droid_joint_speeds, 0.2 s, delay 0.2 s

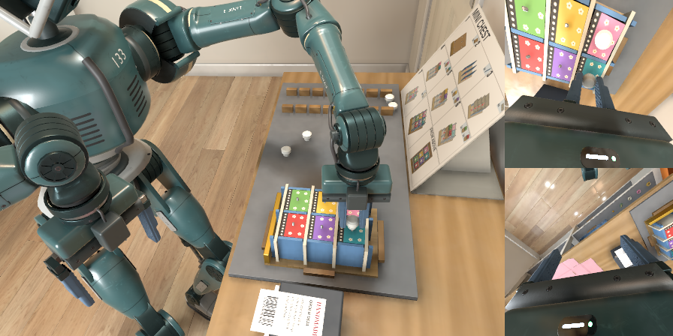R joints 111 52 -90 118 -70 99 -112, 373 -195 257, 0 0 -100, 0 100 0, 110. L joints 105 23 -119 73 -69 72 164, 560 145 116, 1 -1 -100, 86 50 1, 23. Torso joints 363. Base. Camera 749 -303 706, -50 54 -68, 79 60 -11

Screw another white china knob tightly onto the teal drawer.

[0.00, 0.00, 0.00, 0.00, 0.00, 0.00, 0.00, 0.00, -0.04, -0.01, -0.01, -0.01, -0.02, -0.03, 0.00, 0.88, 0.000, 0.000, 0.000, 0.00]
